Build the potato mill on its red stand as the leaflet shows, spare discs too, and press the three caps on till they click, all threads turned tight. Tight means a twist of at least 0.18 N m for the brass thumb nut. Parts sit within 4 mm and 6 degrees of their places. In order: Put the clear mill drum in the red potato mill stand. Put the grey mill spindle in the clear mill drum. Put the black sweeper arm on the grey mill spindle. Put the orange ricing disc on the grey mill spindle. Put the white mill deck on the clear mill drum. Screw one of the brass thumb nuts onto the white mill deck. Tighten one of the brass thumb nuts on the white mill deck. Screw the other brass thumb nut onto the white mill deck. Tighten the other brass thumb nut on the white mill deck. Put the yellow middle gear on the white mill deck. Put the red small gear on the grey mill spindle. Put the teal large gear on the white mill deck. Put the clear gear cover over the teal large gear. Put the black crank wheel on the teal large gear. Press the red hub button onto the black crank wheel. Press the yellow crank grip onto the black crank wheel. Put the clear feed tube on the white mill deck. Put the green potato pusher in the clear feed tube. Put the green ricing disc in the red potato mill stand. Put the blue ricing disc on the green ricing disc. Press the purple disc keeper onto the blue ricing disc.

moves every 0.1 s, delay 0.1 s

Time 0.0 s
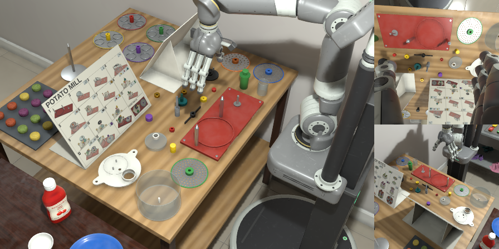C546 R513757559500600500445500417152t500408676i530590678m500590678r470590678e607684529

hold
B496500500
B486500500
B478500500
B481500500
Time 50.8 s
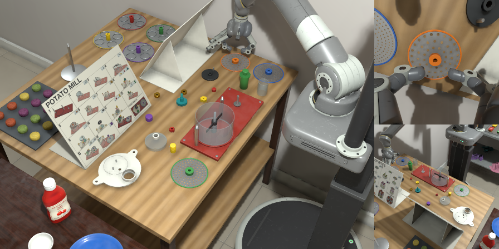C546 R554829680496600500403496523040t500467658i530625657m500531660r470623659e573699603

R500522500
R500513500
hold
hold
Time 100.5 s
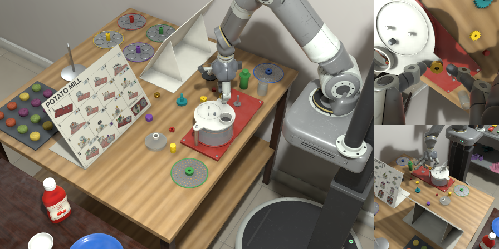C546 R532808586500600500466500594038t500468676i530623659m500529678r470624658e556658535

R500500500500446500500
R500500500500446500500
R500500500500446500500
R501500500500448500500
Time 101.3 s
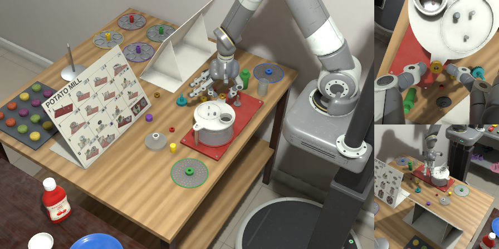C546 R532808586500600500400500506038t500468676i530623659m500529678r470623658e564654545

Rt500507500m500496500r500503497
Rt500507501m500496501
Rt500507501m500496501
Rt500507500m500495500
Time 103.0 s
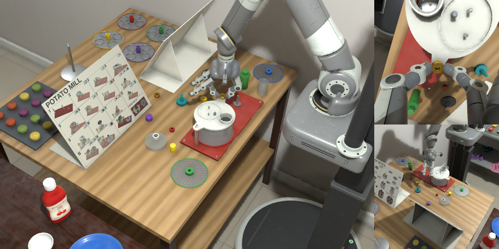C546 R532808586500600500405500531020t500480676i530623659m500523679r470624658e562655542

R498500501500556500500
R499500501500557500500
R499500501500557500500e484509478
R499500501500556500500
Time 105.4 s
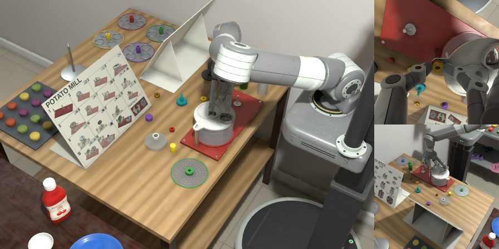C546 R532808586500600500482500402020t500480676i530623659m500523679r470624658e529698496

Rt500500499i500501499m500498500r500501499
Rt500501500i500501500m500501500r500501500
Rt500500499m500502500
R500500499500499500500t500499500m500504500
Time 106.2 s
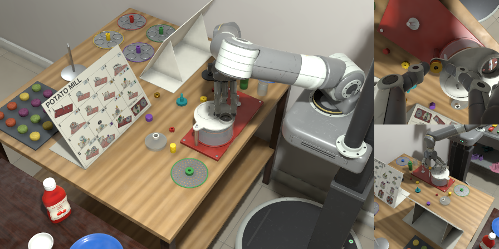C546 R532808586500600500523500403034t500471677i530624657m500529679r470625657e531690500

R500499500500446500500t500498499i500501499e510475515
R500499500500446500500t500501500i500505496r500501499
R500499500501446500500i500505496r500502498
R500500501501446500500
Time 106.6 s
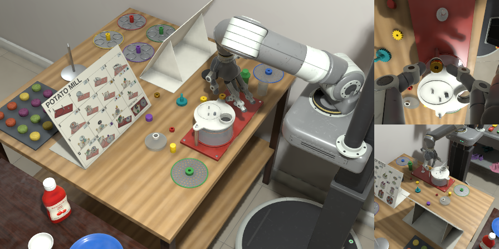C546 R532808586500600500588500453038t500468676i530623658m500529678r470623659e537679507

R500500500500447500500
R500499500500447500500r500503497
R500499500500446500500
R501500500500446500500
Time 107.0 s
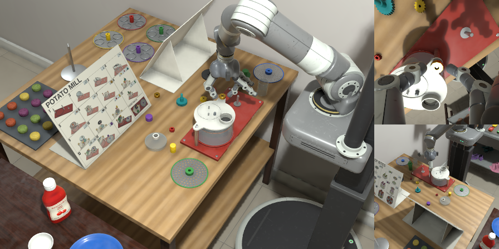C546 R532808586500600500594500535037t500469676i530623658m500529678r470623659e544668518

R501500500500446500500
R500499500500446500500
R500499500500447500500
R500500500500447500500e513489519
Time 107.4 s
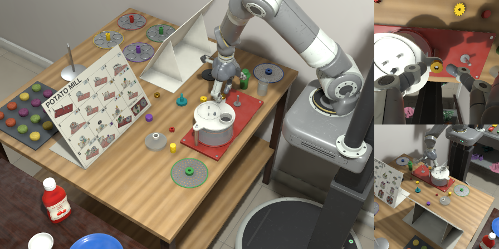C546 R532808586500600500535500594037t500469676i530623658m500529678r470622659e551661528

R500500500500447500500
R500500500500447500500
R501499500500446500500
R501499500500446500500
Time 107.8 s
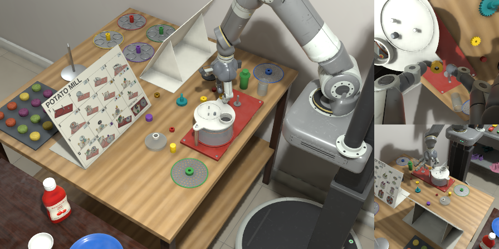C546 R532808586500600500453500588037t500469676i530623658m500529678r470622659e558657537

R500500500500447500500
R500500500500447500500
R500500501500447500500
R500500500500448500500e509497514
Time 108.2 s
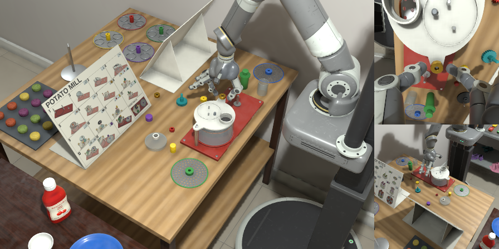C546 R532808586500600500403500523037t500469676i530623658m500529678r470622659e564654545

R500500500500463500500
R500500500500485500500
hold
hold
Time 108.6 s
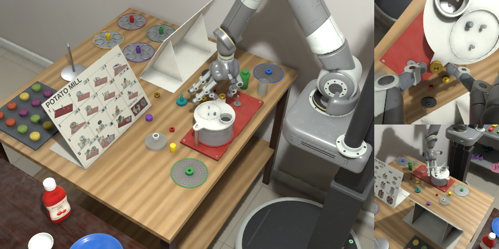C546 R532808586500600500402500479037t500469676i530623658m500529678r470622659e566654548

Rt500508500i500503497m500496501r500503497
hold
Rt500508500m500496500
Rt500506500m500494500r500503497
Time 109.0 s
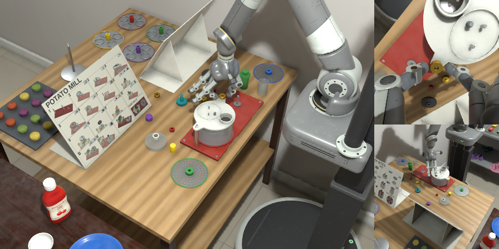C546 R532808586500600500402500480029t500474676i530624658m500526679r470622659e566654548

Rt500507499m500494499
Rt500509499m500494499r500503497
Rt500510499m500493499
Rt500510498r500503497
Rt500511496m500492498
Rt500511495r500503497
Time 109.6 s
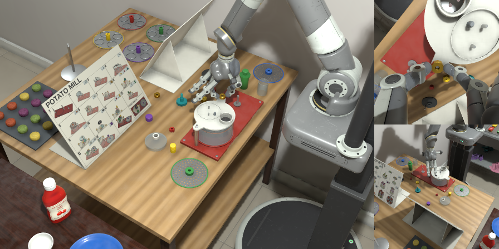C546 R532808586500600500402500480022t500479677i530624658m500524680r470621661e566654548

Rt500510495r500503497
hold
R498500500500504500500
R499500500500523500500
R499500500500544500500
R498500500500553500500
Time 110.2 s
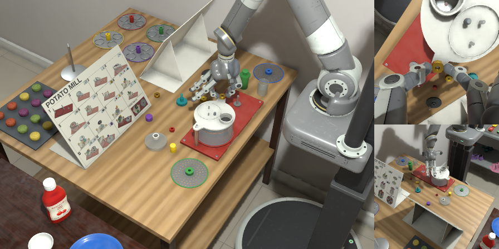C546 R533808586500600500400500505022t500479676i530624658m500524679r470620661e564654545

R498500500500554500500
R498500500500554500500e486506479
R498500500500554500500
R498500500500554500500
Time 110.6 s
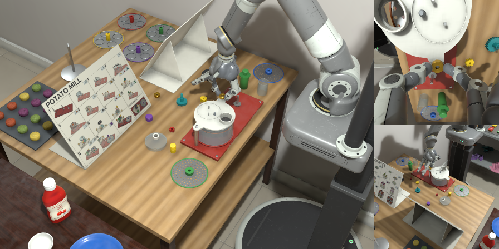C546 R532808586500600500437500577020t500480675i530624658m500523679r470620661e558657537

R499500501500554500500
R499500501500554500500
R499500501501554500500e483512476
R500500502501554500500
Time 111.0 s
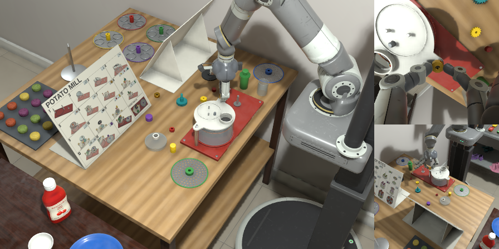C546 R532808585500600499515501599020t500480675i530624658m500523679r470620661e551661528

R500500502500554500500
R501500502500554500500
R501500501501554500500
R501500501501554500500e483522474
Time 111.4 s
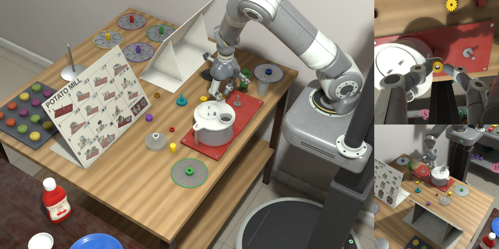C546 R532808586500600500583501555020t500480675i530624658m500523679r470620661e544668518

R501500501500554500500
R502500501500554499500
R502501501500554499500
R502501500500554500500t500499501m500494498r500503497
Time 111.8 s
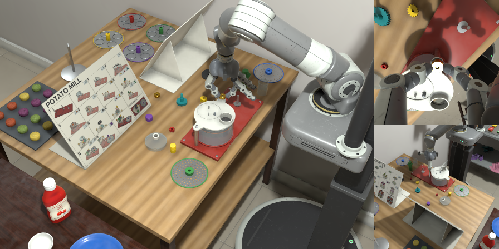C546 R532808586500600500597500475019t500480675i530624658m500523679r470620661e537678508

R502500500500554500500m500492497
R502501500500554500500t500498502r500503497
R501501500500554500500t500501501m500492497r500503497
R501501500499554500500t500503500r500503497
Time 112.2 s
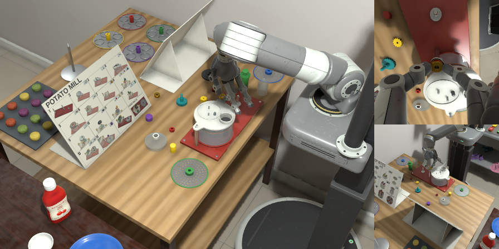C546 R532808586500600500546500411021t500476677i530624658m500521678r470618663e531690499

R500501500499550500500t500506498r500503497
R500501500500531500500
hold
hold
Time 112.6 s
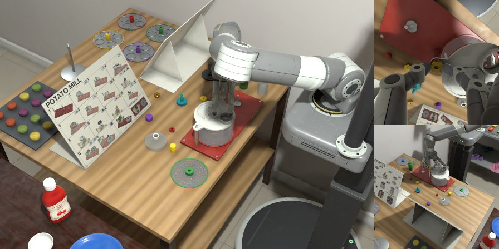C546 R532808586500600500489500401020t500477677i530624658m500520678r470616665e529698496

hold
Rt500501499i500502499m500499500r500502499
Rt500499500i500501500m500499500r500501500
Rt500499500m500501500
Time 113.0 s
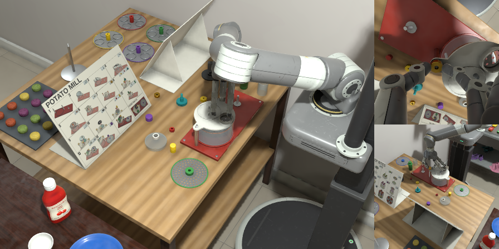C546 R532808586500600500490500401021t500476677i530624657m500521678r470616664e529698496

R500500500500497500500t500498500i500499501m500503500
R500500500500477500500t500496500m500504500
R500500500500456500500t500491500m500508500r500503498
R501500501500447500500t500491499i500502498m500506500r500506495
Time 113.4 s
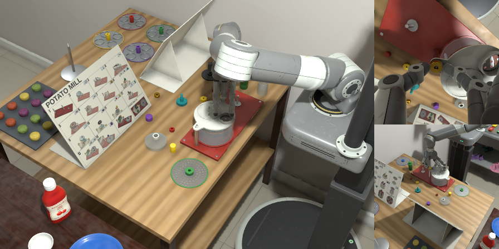C546 R532808586500600500515500401028t500473677i530623659m500524678r470615665e531692499

R500500501500446500500t500496499r500507494
R500500500500446500500r500506495
R500499500500446500500i500503498r500504496
R500499500501446500500t500501500e512477516
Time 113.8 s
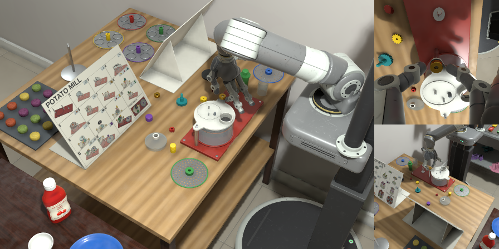C546 R532808586500600499584500446038t500468676i530622660m500529678r470623659e536679507

R500499500501446500500i500502498r500501499
R500500500500447500500r500505496
R500500500500447500500r500505496
R501499501500447500500
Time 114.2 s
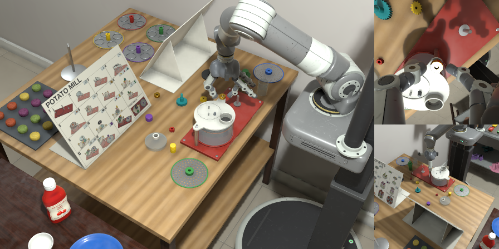C546 R532808586500600500596500527038t500468676i530625657m500529678r470624658e542669516

R501499500500446500500
R500500500500446500500
R500500500500447500500
R500500500500447500500
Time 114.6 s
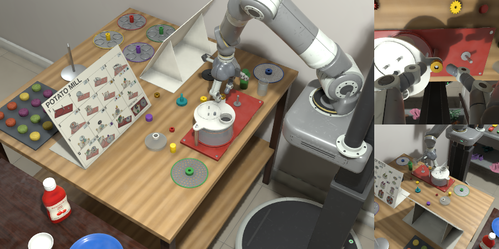C546 R532808586500600500544500590038t500468676i530625657m500529678r470624658e550661527

R500500500500446500500
R500499500500447500500e513491518
R500499500500447500500
R500500499500446500500
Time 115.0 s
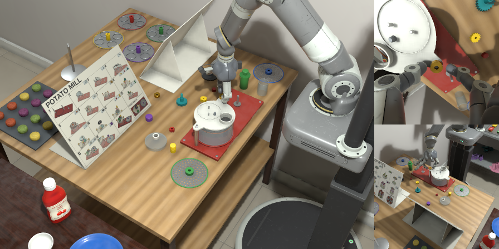C546 R532808586500600500462500592038t500468676i530625657m500529678r470624658e557657536

R501500500500446500500
R501500501500447500500
R500500500500447500500
R500499500500447500500
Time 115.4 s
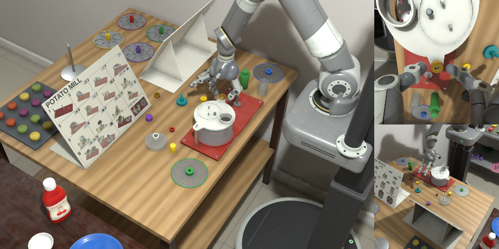C546 R532808586500600500405500532038t500468676i530625657m500529678r470624658e563654544

R500499500500447500500e510498513
R500500500500447500500
R500500500500447499500
R500500501500447499500
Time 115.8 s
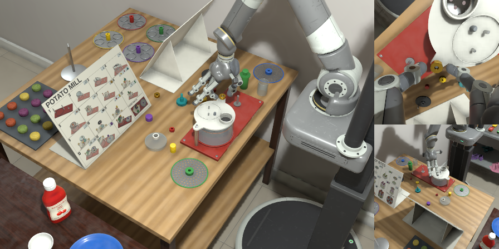C546 R532808586500600500413500451038t500468676i530625657m500529678r470624658e568653551

R500500500500446500500
R500500500500447500500
R500500500500447500500
R500500500500446500500
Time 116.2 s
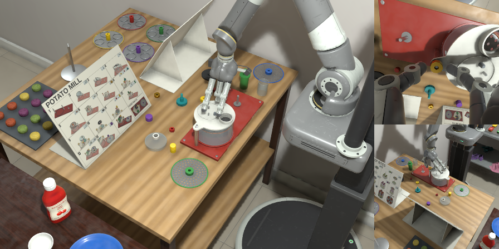C546 R532808586500600500479500402038t500468676i530625657m500529678r470624658e573653558

R501500500500450500500e509501512
R500500500499470500500
hold
R500500500500500500500
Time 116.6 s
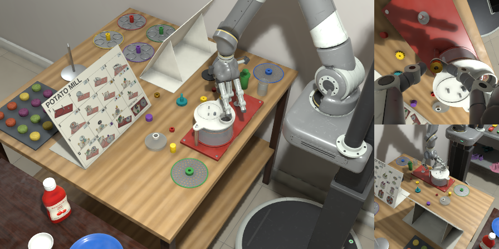C546 R532808586500600500538500407038t500468676i530625657m500529678r470624658e576654561

hold
hold
hold
Rt500508500i500502498m500496500r500503497
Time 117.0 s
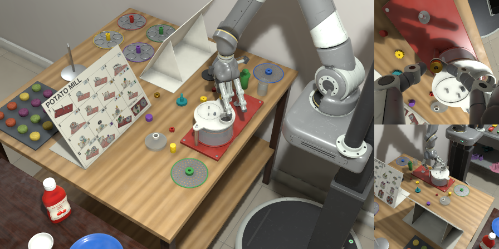C546 R532808586500600500537500407038t500468676i530625657m500529678r470624658e576653561

hold
Rt500508500m500495501
Rt500506500m500495500
Rt500507499m500495500
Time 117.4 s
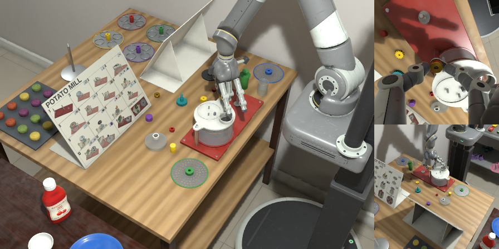C546 R532808586500600500537500407025t500476677i530626655m500524679r470624658e576653561

Rt500510498m500494499
Rt500511498m500493499
Rt500511497m500493498
Rt500512496m500492497
Rt500512495
hold
Rt500511495
R501500498500504500500
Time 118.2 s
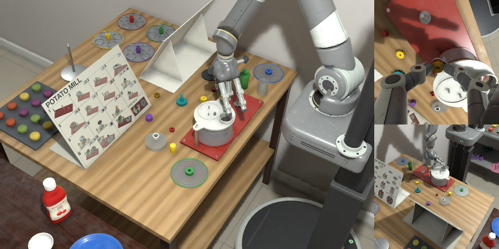C546 R532808586500600500537500407021t500479676i530627655m500524679r470624658e576653561

R501500498500522500500
R501500498500542500500
R500500498499551500500
R500501498499553500500
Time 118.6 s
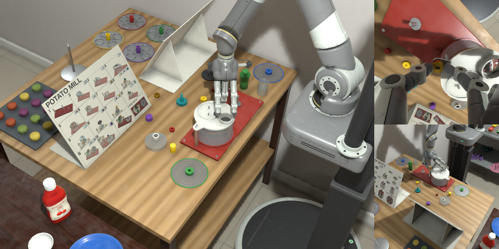C546 R532808586500600500484500401018t500481675i530627655m500523678r470624658e573653558

R500501498500553500500e487501483
R500501498500553500500
R500501498500553500500
R500501498499553500500
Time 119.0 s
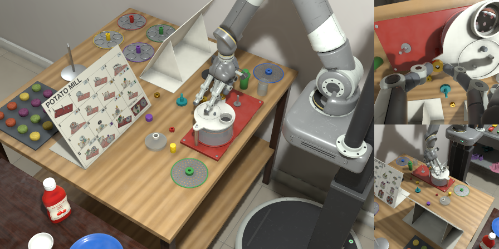C546 R532808586500600500416500445018t500481675i530627655m500522678r470624658e568653551

R499501498499552500500
R499501499500552500500e486504482
R498501499500553500500
R498501499500553500500
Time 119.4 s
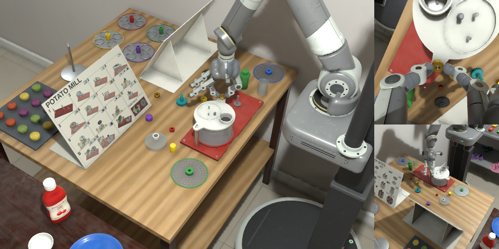C546 R532808586500600500403500523018t500481675i530627655m500522678r470624658e563654544

R499501500500552500500
R499501500500552500500
R498501500500553500500e485507480
R499501501500553500500
